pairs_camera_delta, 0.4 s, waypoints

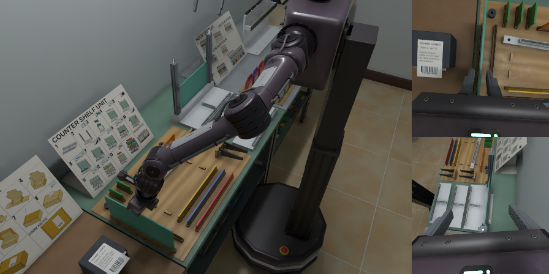R 5 -596 1595, -20 97 9, -95 -22 23, 110. L -222 243 1135, -30 56 77, 50 -60 63, 22. Base. Camera 1137, 0 -72 -69

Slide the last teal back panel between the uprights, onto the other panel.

R: position x=+0 y=+0 z=+0 | L: position x=-14 y=+26 z=+38 rotation rx=-0.4 ry=+0.1 rz=-0.1 | base forward=+0 left=+0 turn_left=+0.0
